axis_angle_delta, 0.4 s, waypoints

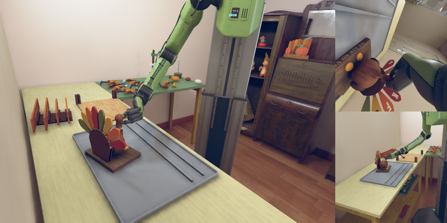R 434 -391 153, 82 -52 -23, 53 85 -3, 5, tips 16 33 124, 15 62 125, 7 45 63, -10 43 56. Base. Camera 1069 -13 495, -89 -25 -37, -30 95 6

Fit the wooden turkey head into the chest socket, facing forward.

position: 0.0 0.0 -0.6; rotation: -0.44 -0.64 -0.63 0.7; gripper: 0.0; thumb: 0.1 1.3 -0.4; index: 0.2 -1.5 -0.5; middle: 0.0 0.0 0.1; ring: 0.0 -0.1 0.1
base: 0.0 0.0 0.0
